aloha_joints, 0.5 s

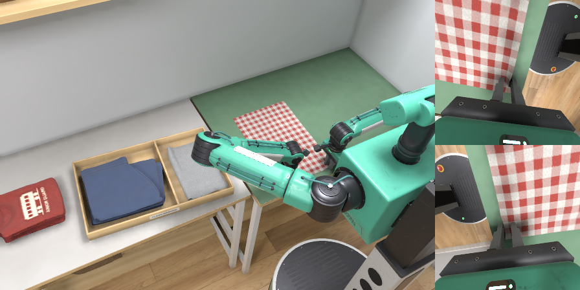R joints 60 36 -90 129 59 -91 3, 365 -98 793, 1 0 -100, 100 -1 1, 17. L joints 89 36 -121 131 67 -67 10, 367 134 793, 1 0 -100, -100 1 -1, 16. Torso joints 612. Base. Camera -338 843 2166, 57 -31 -76, -45 -89 3
[1.552, 0.623, -2.120, 2.283, 1.161, -1.166, 0.166, 0.15, 1.048, 0.627, -1.576, 2.249, 1.033, -1.595, 0.052, 0.15, 0.612, 0.000, 0.000, 0.000]

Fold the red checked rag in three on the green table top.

[1.549, 0.624, -2.119, 2.261, 1.179, -1.154, 0.139, 0.06, 1.049, 0.623, -1.573, 2.227, 1.042, -1.591, 0.042, 0.07, 0.611, 0.000, 0.000, 0.000]
